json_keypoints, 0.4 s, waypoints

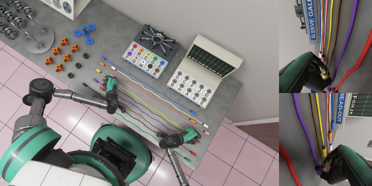R 414 -335 831, -1 -79 -61, 100 -1 0, 8, tips 14 30 125, 15 63 125, 6 44 75, -10 41 66, -21 39 60. L 421 271 831, 1 79 -62, -100 1 0, 9, tips 14 -30 124, 15 -63 125, 7 -44 74, -10 -40 66, -21 -39 60. Base. Camera 275 -58 1877, 18 12 -98, 54 -84 0
{"right": {"points": [414.8, -239.7, 904.5, 400.1, -334.6, 831.3, 428.2, -334.9, 831.3], "thumb": [14.3, 30.4, 124.6], "index": [15.2, 63.2, 125.1], "middle": [6.2, 43.6, 74.7], "ring": [-9.5, 40.7, 66.0], "little": [-21.4, 38.7, 59.8]}, "left": {"points": [420.0, 176.1, 905.5, 406.6, 270.6, 831.3, 435.4, 270.4, 831.4], "thumb": [14.4, -29.7, 124.1], "index": [15.2, -63.2, 125.2], "middle": [6.7, -43.9, 74.3], "ring": [-9.6, -40.5, 66.1], "little": [-20.8, -39.3, 59.9]}, "base": [0.0, 0.0, 0.000]}

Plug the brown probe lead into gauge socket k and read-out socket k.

{"right": {"points": [415.0, -239.7, 903.3, 404.0, -334.7, 830.0, 424.4, -334.8, 830.0], "thumb": [14.9, 37.4, 124.6], "index": [16.2, 55.2, 126.1], "middle": [6.1, 43.4, 74.1], "ring": [-9.5, 40.7, 65.6], "little": [-21.2, 38.6, 59.7]}, "left": {"points": [420.3, 176.3, 904.7, 411.1, 270.7, 830.5, 431.3, 270.5, 830.5], "thumb": [15.1, -36.1, 124.2], "index": [15.8, -56.7, 125.6], "middle": [6.6, -43.8, 74.2], "ring": [-9.6, -40.7, 66.0], "little": [-20.6, -39.3, 60.0]}, "base": [-0.1, 0.1, 0.000]}
